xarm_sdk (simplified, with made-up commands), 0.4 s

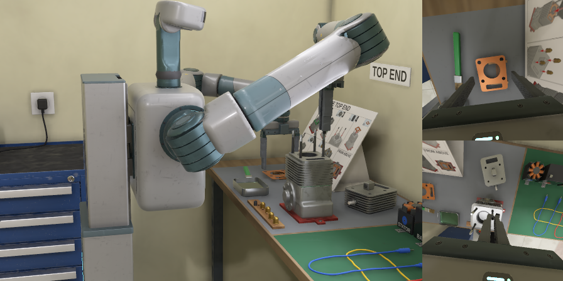R 520 64 1127, 0 0 -100, -2 -100 0, 9. L 541 481 907, 0 0 -100, 100 3 0, 108. Base. Camera -190 -1444 1428, 23 95 -21, 97 -24 0
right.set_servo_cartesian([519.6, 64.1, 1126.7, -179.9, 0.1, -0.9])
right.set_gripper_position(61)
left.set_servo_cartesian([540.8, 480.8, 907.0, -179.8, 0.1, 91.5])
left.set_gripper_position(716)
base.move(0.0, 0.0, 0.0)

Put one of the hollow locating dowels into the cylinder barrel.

right.set_servo_cartesian([519.5, 64.5, 1119.8, -179.8, 0.0, -0.9])
right.set_gripper_position(2)
left.set_servo_cartesian([540.6, 480.8, 907.0, -179.9, 0.1, 91.5])
base.move(-0.2, 0.0, 0.0)
